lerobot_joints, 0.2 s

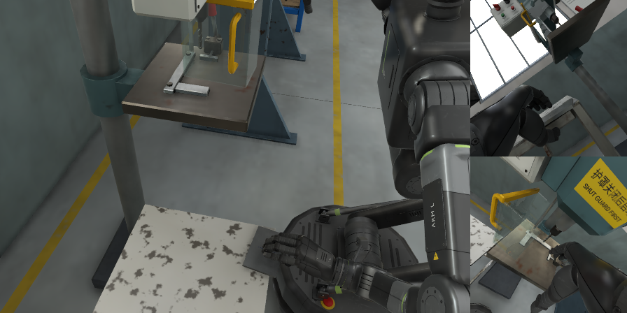R joints 138 21 -78 112 -83 101 -88, 369 -10 1121, 0 0 -100, 100 0 0, 96, tips 15 -12 123, 21 106 124, 4 106 125, -13 107 122, -28 104 102. L joints -2 70 -74 109 -100 -78 143, 288 303 657, 81 -13 -58, -57 9 -82, 46, tips 15 -17 124, 21 -74 125, 4 -81 125, -12 -84 122, -28 -90 109. Torso joints 190. Camera 327 809 1420, 11 -72 -68, -98 -19 5
{"right_j1.pos": 137.6, "right_j2.pos": 21.1, "right_j3.pos": -77.7, "right_j4.pos": 112.5, "right_j5.pos": -83.3, "right_j6.pos": 101.4, "right_j7.pos": -87.8, "right_grip.pos": 100, "right_thumb_x.pos": 14.9, "right_thumb_y.pos": -12.0, "right_thumb_z.pos": 123.1, "right_index_x.pos": 21.1, "right_index_y.pos": 105.6, "right_index_z.pos": 124.2, "right_middle_x.pos": 3.9, "right_middle_y.pos": 106.3, "right_middle_z.pos": 125.3, "right_ring_x.pos": -12.6, "right_ring_y.pos": 106.7, "right_ring_z.pos": 121.6, "right_little_x.pos": -28.2, "right_little_y.pos": 104.3, "right_little_z.pos": 102.2, "left_j1.pos": -1.6, "left_j2.pos": 69.7, "left_j3.pos": -73.7, "left_j4.pos": 108.9, "left_j5.pos": -99.8, "left_j6.pos": -78.4, "left_j7.pos": 143.1, "left_grip.pos": 48, "left_thumb_x.pos": 15.3, "left_thumb_y.pos": -16.8, "left_thumb_z.pos": 124.2, "left_index_x.pos": 20.7, "left_index_y.pos": -74.2, "left_index_z.pos": 125.2, "left_middle_x.pos": 4.0, "left_middle_y.pos": -81.2, "left_middle_z.pos": 125.3, "left_ring_x.pos": -12.3, "left_ring_y.pos": -84.4, "left_ring_z.pos": 121.8, "left_little_x.pos": -27.7, "left_little_y.pos": -90.1, "left_little_z.pos": 108.9, "t1.pos": 190.1}

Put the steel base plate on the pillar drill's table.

{"right_j1.pos": 137.6, "right_j2.pos": 21.1, "right_j3.pos": -77.7, "right_j4.pos": 112.5, "right_j5.pos": -83.3, "right_j6.pos": 101.4, "right_j7.pos": -87.8, "right_grip.pos": 100, "right_thumb_x.pos": 14.9, "right_thumb_y.pos": -12.0, "right_thumb_z.pos": 123.1, "right_index_x.pos": 21.1, "right_index_y.pos": 105.6, "right_index_z.pos": 124.2, "right_middle_x.pos": 3.9, "right_middle_y.pos": 106.3, "right_middle_z.pos": 125.3, "right_ring_x.pos": -12.6, "right_ring_y.pos": 106.7, "right_ring_z.pos": 121.6, "right_little_x.pos": -28.2, "right_little_y.pos": 104.3, "right_little_z.pos": 102.2, "left_j1.pos": -1.6, "left_j2.pos": 69.7, "left_j3.pos": -73.7, "left_j4.pos": 108.9, "left_j5.pos": -99.8, "left_j6.pos": -78.4, "left_j7.pos": 143.1, "left_grip.pos": 41, "left_thumb_x.pos": 15.3, "left_thumb_y.pos": -19.8, "left_thumb_z.pos": 124.2, "left_index_x.pos": 20.7, "left_index_y.pos": -69.2, "left_index_z.pos": 125.2, "left_middle_x.pos": 4.0, "left_middle_y.pos": -76.2, "left_middle_z.pos": 125.3, "left_ring_x.pos": -12.3, "left_ring_y.pos": -79.4, "left_ring_z.pos": 121.8, "left_little_x.pos": -27.6, "left_little_y.pos": -90.3, "left_little_z.pos": 109.0, "t1.pos": 190.1}
